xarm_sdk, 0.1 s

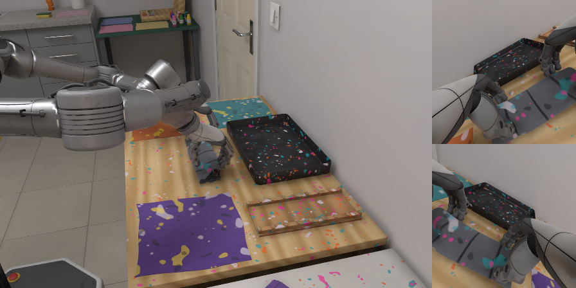R 687 -91 846, -5 15 -99, 100 0 -5, 53, tips 13 16 135, 25 85 136, 6 86 136, -11 86 132. L 687 60 846, -5 -15 -99, -100 0 5, 52, tips 13 -17 134, 25 -85 135, 7 -85 135, -12 -86 131. Base. Camera 524 -1008 1427, 17 85 -49, 97 -22 -4
right.set_servo_cartesian([686.7, -90.8, 846.5, -176.8, -8.7, 89.6])
right.set_gripper_position(437)
right.move_thumb(12.9, 16.2, 134.5)
right.move_index(25.0, 85.4, 135.6)
right.move_middle(6.4, 85.9, 135.6)
right.move_ring(-11.3, 85.8, 131.6)
left.set_servo_cartesian([686.9, 60.3, 845.9, 177.0, -8.9, -89.6])
left.set_gripper_position(430)
left.move_thumb(13.0, -16.6, 134.4)
left.move_index(24.8, -85.2, 135.3)
left.move_middle(6.5, -85.3, 135.3)
left.move_ring(-11.8, -85.9, 131.5)
base.move(0.0, 0.0, 0.0)

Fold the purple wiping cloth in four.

right.set_servo_cartesian([685.8, -91.3, 865.5, -177.8, -8.2, 89.8])
right.set_gripper_position(481)
right.move_thumb(11.9, 12.1, 134.5)
right.move_index(25.0, 89.4, 135.6)
right.move_middle(6.4, 90.0, 135.6)
right.move_ring(-11.3, 89.8, 131.6)
left.set_servo_cartesian([685.1, 63.2, 863.9, 177.8, -8.3, -89.7])
left.set_gripper_position(473)
left.move_thumb(12.0, -12.6, 134.4)
left.move_index(24.7, -89.2, 135.3)
left.move_middle(6.5, -89.3, 135.4)
left.move_ring(-11.8, -89.9, 131.5)
base.move(-0.1, 0.0, 0.0)
